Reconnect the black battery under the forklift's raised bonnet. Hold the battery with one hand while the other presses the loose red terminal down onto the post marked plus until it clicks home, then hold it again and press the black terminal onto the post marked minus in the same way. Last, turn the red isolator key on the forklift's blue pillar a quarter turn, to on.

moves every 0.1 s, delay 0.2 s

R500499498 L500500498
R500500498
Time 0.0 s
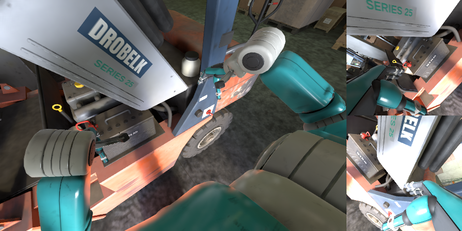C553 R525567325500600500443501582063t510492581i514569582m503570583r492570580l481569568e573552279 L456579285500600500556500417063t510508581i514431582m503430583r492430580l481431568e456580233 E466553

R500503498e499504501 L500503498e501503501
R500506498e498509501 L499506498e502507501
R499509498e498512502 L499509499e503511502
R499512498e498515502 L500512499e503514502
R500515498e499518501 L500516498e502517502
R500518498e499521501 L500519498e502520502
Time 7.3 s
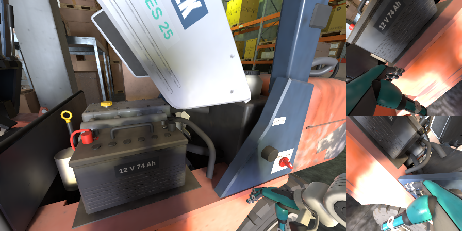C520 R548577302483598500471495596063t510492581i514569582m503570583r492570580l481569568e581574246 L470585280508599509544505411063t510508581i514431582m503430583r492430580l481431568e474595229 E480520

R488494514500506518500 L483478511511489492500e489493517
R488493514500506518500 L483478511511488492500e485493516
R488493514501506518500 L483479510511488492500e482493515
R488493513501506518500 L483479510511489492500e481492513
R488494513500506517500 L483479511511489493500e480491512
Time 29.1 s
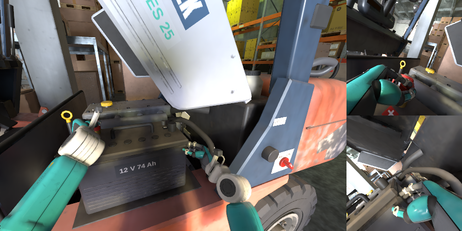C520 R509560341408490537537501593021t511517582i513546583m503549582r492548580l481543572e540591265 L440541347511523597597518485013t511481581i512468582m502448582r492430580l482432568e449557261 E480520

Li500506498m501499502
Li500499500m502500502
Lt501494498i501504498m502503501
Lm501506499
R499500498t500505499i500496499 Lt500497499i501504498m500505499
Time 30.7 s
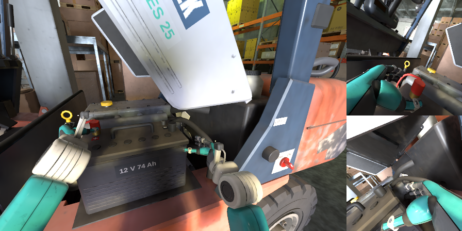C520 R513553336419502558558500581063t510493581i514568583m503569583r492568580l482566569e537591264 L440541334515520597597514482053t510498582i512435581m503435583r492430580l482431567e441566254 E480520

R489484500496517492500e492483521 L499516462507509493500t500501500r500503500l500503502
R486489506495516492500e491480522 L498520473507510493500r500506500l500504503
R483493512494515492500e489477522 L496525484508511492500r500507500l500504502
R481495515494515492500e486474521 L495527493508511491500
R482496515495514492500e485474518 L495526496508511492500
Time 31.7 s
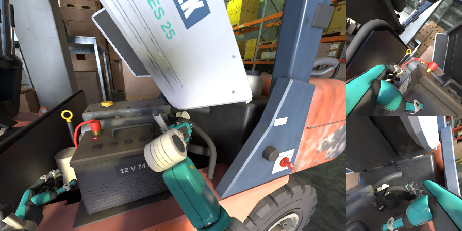C520 R500544344463531588590489542063t510492581i514568583m503570582r492570580l482568568e526572282 L438561310547491588588499453052t510500582i514438583m503438583r492438580l482438571e432585223 E480520

hold
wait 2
R502500499 L502499500
L502499501
hold
hold
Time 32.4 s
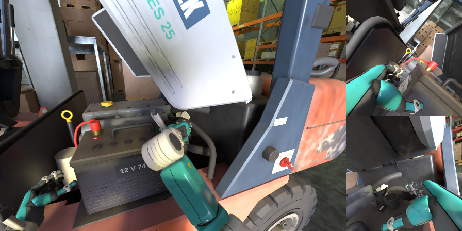C520 R500544345464531588590488541063t510492581i514568583m503570582r492570580l482568568e526572282 L439561311548490587588499452052t510500582i514438583m503438583r492438580l482437571e432585223 E480520

R501501503498501500500 L502499501t500497500i500502500m500502500r500502500l500502501
R502502507496502501500e500492505 L503499504t500494500i500505500m500505500r500505500l500504501
R503504512495503501500e501487507 L505499507500499500500m500505500r500505500l500504501
R503505515494504501500e500484508 L507499510t500494500i500504500m500505500r500505500l500507501
R502505515494504502500e499484507 L507499510t500495500i500505500m500505500r500505500l500506500
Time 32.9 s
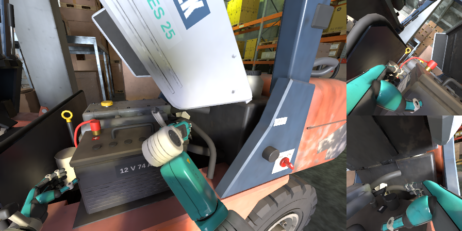C520 R500545347465534587591491540063t510492581i514568583m503570582r492570580l482568568e526570283 L439561312547491588588499452045t510497582i514442583m503441583r492441580l482440572e433585224 E480520

R502504513495503501500e497487505 L506498508t500495500i500505500m500505500r500505500l500505500
R501503508e497492503 L505498505t500495500i500505500m500505500r500505500l500505500
R500502503 L503499502i500505500m500505500r500505500l500505500
R500500501 Lt500496500i500505500m500501500r500505500l500505500
Lt500499500i500501500r500505500l500505500
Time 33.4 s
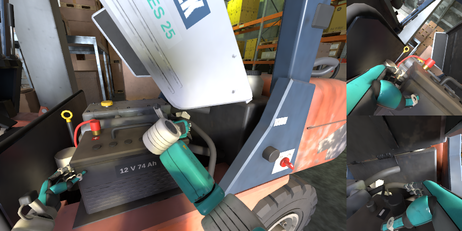C520 R500547354469541586593495536063t510492581i514568583m503570582r492570580l482568568e525564286 L442561317547491588588499453031t510489582i514448583m503447583r492449580l482449572e436586229 E480520

R502499499500500501500 Lt500491498i500505499m500503499r500502500l500501500
hold
R502500499t500507501m500495500
Rt500518501i501497501m500485500 Lt500492499i500505499m500504500l500501500
Rt500527501i501486503m500486501
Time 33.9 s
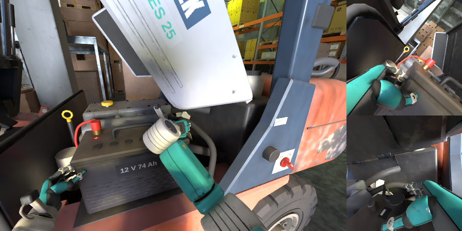C520 R500547354469541586593495536063t510493581i514568583m503569582r492570580l482568568e525563286 L442561317546491588588499453028t510487582i514451583m503448582r492449581l482453572e436586230 E480520

Rt500526500i501483503m499491503
Ri500483501m499492502
Rt500511499i500484499m500490501
Rt501515496i499483498m500488499
Rt501522493i499484497m500488498
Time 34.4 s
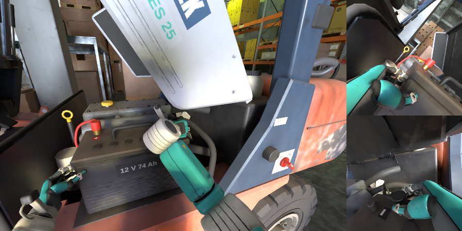C520 R500547355469541586593495536024t510519584i515552585m502553585r492570580l482568568e525563286 L442561317546491588588499453027t510487582i514451583m503448583r492449581l482454572e436586230 E480520

Rt501524492i499484497m500487497
Rt500526491i499484497m501486496
Rt500529490
Rt500531489
hold
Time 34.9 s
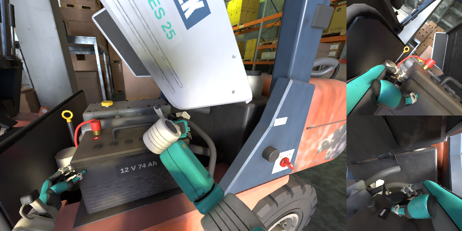C520 R500547355469541586593495536022t509517584i515549585m501549586r492570580l482568568e525563286 L442561317546491588588499453027t510487582i514451583m503448583r492449581l482454572e436586230 E480520

hold
R501496500502499501500
R500491501505498502500
R498486504508496503500
R495484507510495504500
R492485511510496504500
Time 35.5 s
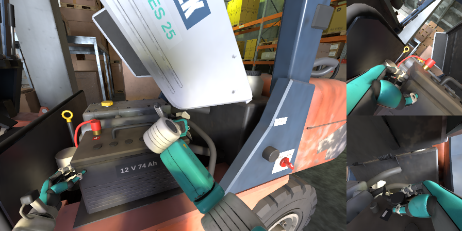C520 R500546355467538587593496537022t506518584i515549585m502550586r492570580l482568568e525563286 L442561317546491588588499453027t510487582i514451582m503448583r492450581l482454572e436586230 E480520

R489488514509496504500
R488493515508497504500
R488497515506498503500
R490499512504498502500
R494500507503498501500
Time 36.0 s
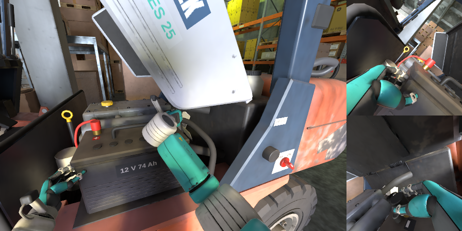C520 R494539362459521589590496543022t506518584i515549585m501550586r492570580l482568568e522558287 L442561317546491588588499453027t510487582i514451582m503448583r492450581l482454572e436586230 E480520

R498500502
hold
R502499498
hold
hold
Lt501492499i499504500m500504499r500503499
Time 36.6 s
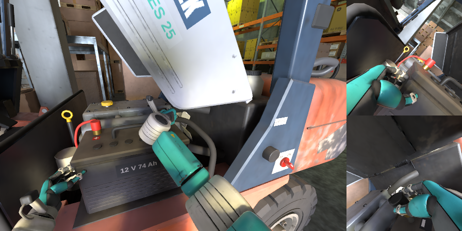C520 R491539366457516589590495544022t506518584i515549585m501550586r492570580l482568568e518554287 L442561317547491588588499453027t510487582i514451583m503448583r492450581l482454572e436586230 E480520

R503499498
R503499497
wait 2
R502499498
hold
R502499498501500503500 Lr500501500
R502500498500500507500
R502501498499499510500
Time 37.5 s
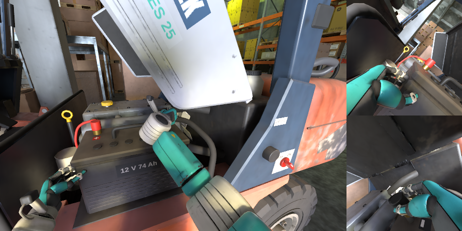C520 R491539366457516589590496544022t506518584i515549585m501550586r492570580l482568568e519554287 L442561317547491588588499453027t510487582i514451583m503449582r492450580l482454572e436586230 E480520

R503501499499499511500
R503502499499500509500
R502504498
R501505498
R501505499
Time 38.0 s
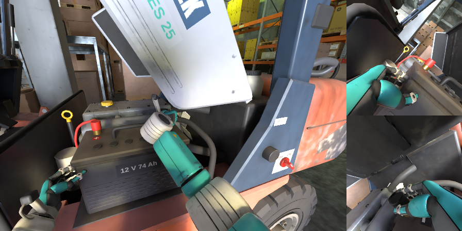C520 R491540366455511589589511544022t505518584i515549585m502550586r492570580l482568568e518555287 L442561317547491588588499453027t510487582i514451583m503449582r492450580l482454572e436586230 E480520

R501504499
R501503499
hold
hold
Rt504523493i498488498m500489497
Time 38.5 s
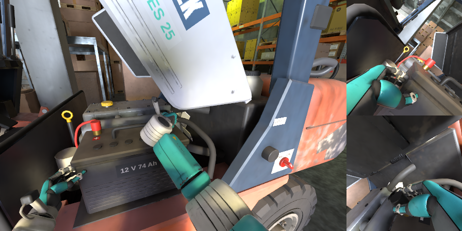C520 R491541366455510589589510544022t507518584i516550585m502551586r492570580l482568568e518556287 L442561317547491588588499453027t510487582i514451583m503449582r492450580l482454572e436586230 E480520

Rt501508499i499496500m500496500
Rt499499500i500501500m500501500 Lm500503500
Rt499497500i500502500m500503500 Lt500491498
Rt499495499i500504499m500504499
Rt501486497i499512496m500512497
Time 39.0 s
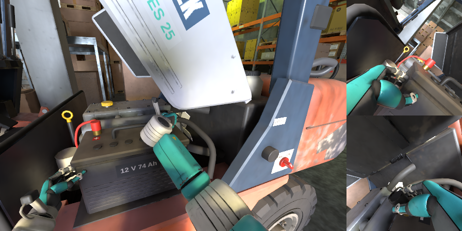C520 R491541366455510589589510544025t508517584i516552585m502553586r492570580l482568568e518556287 L442561317547491588588499453027t510487582i514452583m503449582r492451580l482454572e436586230 E480520

Rt502483497i498516494m500513497
Rt501488498i498508496m500506498
Rt501496499i499500499m500498499
Ri500495502m500495500
Rt500501500
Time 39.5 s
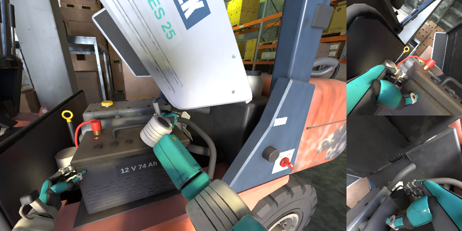C520 R491542366455511588589511544054t509501582i514565581m502564583r492570580l482568568e518556287 L442561317547491588588499453027t510487582i514452583m503449582r492451580l482454572e436586230 E480520

hold
hold
R502497498500500495500i500499500
R502495498500500490500r500498500l500499501
R502493498500500487500r500495500l500496502
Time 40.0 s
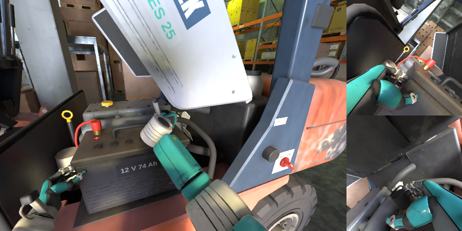C520 R491542366455511588589510544049t510502582i514560583m502560583r492570580l482568568e519556287 L442561317547491588588499453027t510487582i514452583m503449582r492451580l482454572e436586230 E480520

R502492498501500486500r500493500l500494503
R502493498501499487500r500493500
R501495498500499489500r500495500l500497501
R501497498500500493500
hold
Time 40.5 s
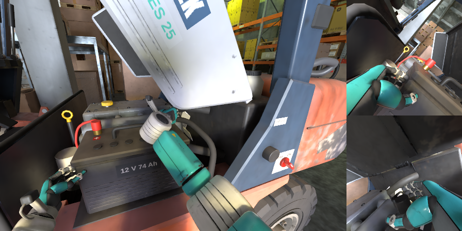C520 R491539366458521588589488545048t509502582i514560583m502560583r492562580l482562571e519554287 L442561317547491588588499453027t510487582i514452583m503449582r492451580l482454572e436586230 E480520

Rl500499500
Rl500500501
Rt500507501i500496500m500503500r500505500l500504499
Rt500512501i500485500r500510500l500508496
Ri500484500
Ri500485500
hold
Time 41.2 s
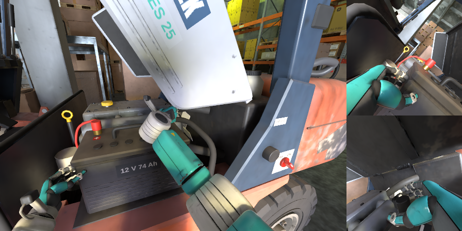C520 R491538366459523588588485545041t509507582i514554583m502562583r492566581l482565570e519553287 L442561317547491588588499453027t510487582i514452583m503449583r492451580l482454572e436586230 E480520

Rl499502499
hold
hold
hold
hold
R502502499
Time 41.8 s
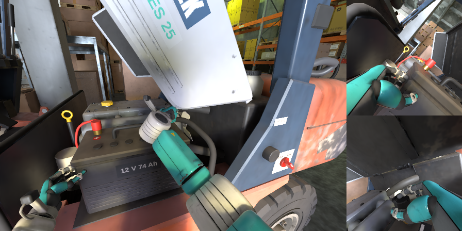C520 R491538366459523588588485545028t509514583i514539583m502563583r492570581l481568568e519553287 L442561317547491588588499453027t510487582i514452583m503449583r492451580l482454572e436586230 E480520

R502505499
R502507498
R502509498i499500499
R502510499i498497498
R502508500i498495497
R502507499i498495498
